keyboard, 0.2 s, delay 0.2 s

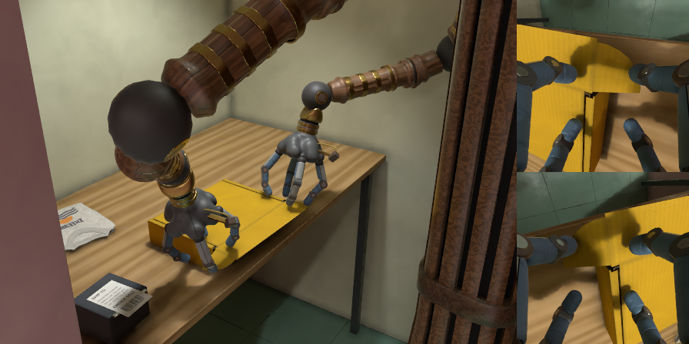R 76 750 1410, -27 92 -28, -96 -27 3, 90, tips 0 -55 179, 55 0 179, 0 55 179, -54 0 179. L -129 752 1147, 20 93 32, 26 27 -93, 90, tips 0 55 179, 54 0 179, 0 -55 179, -55 0 179. Base. Camera 829, 0 43 90, 100 1 0

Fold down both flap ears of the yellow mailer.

R> a1 f3 k2 j2 L> f3 w1 i2 l1
